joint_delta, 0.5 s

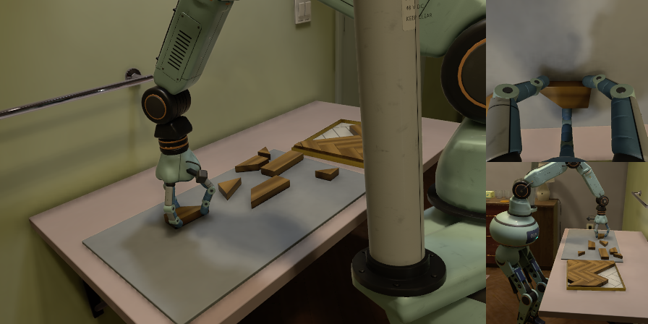R joints -35 48 92 -8 34 -36, 421 315 30, 0 0 -100, 22 98 0, 60, tips 0 -40 146, 32 17 146, -33 19 147. Torso joints 268. Base. Camera -357 463 478, 86 -32 -40, -39 -92 -9

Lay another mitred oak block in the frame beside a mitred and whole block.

R497462510505529496483t500506499i491497498m511494497 B500500500
